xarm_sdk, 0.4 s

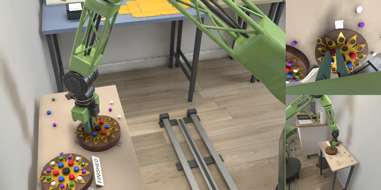R 826 1 35, 0 0 -100, -3 -100 0, 15. Camera 370 680 839, 27 -73 -63, -94 -34 0
arm.set_servo_cartesian([825.8, 1.0, 35.1, 179.9, 0.2, -1.5])
arm.set_gripper_position(123)

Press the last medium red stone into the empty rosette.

arm.set_servo_cartesian([826.7, 1.3, 33.1, 180.0, -0.2, -1.0])
arm.set_gripper_position(247)
